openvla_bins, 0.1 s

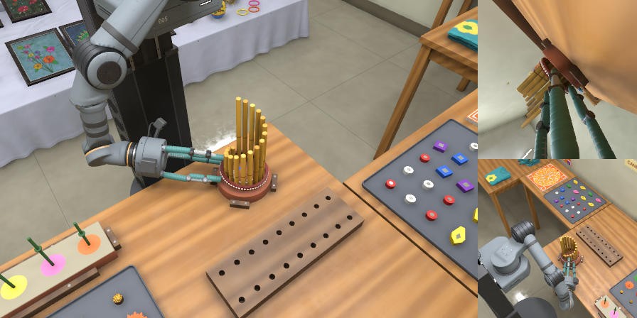R -55 18 907, 99 13 6, -13 65 75, 51. Base. Camera 752, -1 -66 -75

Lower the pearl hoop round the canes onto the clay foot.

128 128 128 128 128 128 128 128 128 128
